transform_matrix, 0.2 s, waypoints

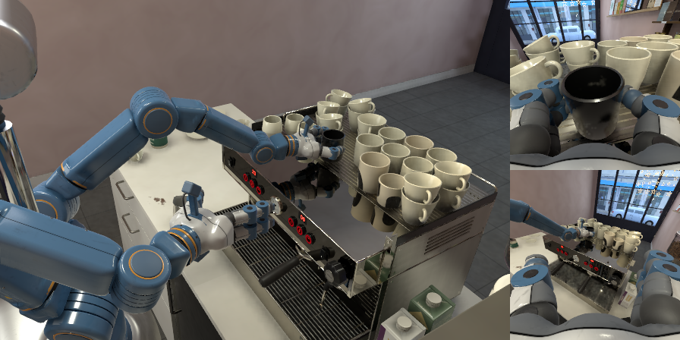R 290 -245 611, 87 48 -9, 49 -87 7, 115, tips 0 -72 116, 15 70 117, -15 70 117. L 775 57 450, 98 -18 -12, -19 -98 0, 56, tips 0 39 115, 15 -40 117, -16 -40 117. Camera 5 -803 1092, 43 72 -54, 86 -51 1
right matrix: 0.039 0.488 0.872 0.290 0.104 -0.870 0.482 -0.245 0.994 0.072 -0.085 0.611; gripper: 0.115; thumb: 0.000 -0.072 0.116; index: 0.015 0.070 0.117; middle: -0.015 0.070 0.117
left matrix: 0.120 -0.185 0.975 0.775 -0.019 -0.983 -0.184 0.057 0.993 0.004 -0.121 0.450; gripper: 0.056; thumb: 0.000 0.039 0.115; index: 0.015 -0.040 0.117; middle: -0.016 -0.040 0.117

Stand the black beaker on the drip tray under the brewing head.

right matrix: 0.038 0.488 0.872 0.288 0.104 -0.870 0.482 -0.245 0.994 0.072 -0.084 0.611
left matrix: 0.118 -0.253 0.960 0.733 -0.027 -0.967 -0.252 0.051 0.993 0.004 -0.121 0.460; gripper: 0.041; thumb: 0.000 0.023 0.110; index: 0.015 -0.026 0.114; middle: -0.015 -0.025 0.114
